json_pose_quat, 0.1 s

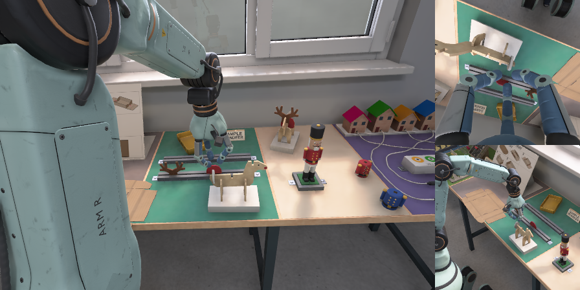R 393 -162 153, 4 -5 -100, 31 95 -4, 20, tips 0 -19 146, 15 8 146, -15 9 146. Base. Camera -144 -137 537, 84 -6 -53, -11 -99 -5
{"arm": {"position": [0.393, -0.162, 0.153], "rotation": [0.025, 0.154, 0.988, -0.023], "gripper": 0.020, "thumb": [0.000, -0.019, 0.146], "index": [0.015, 0.008, 0.146], "middle": [-0.015, 0.009, 0.146]}, "base": [0.000, 0.000, 0.000]}

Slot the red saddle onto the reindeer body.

{"arm": {"position": [0.410, -0.163, 0.152], "rotation": [0.047, 0.277, 0.959, -0.044], "gripper": 0.042, "thumb": [0.000, -0.029, 0.147], "index": [0.025, 0.014, 0.147], "middle": [-0.025, 0.014, 0.147]}}
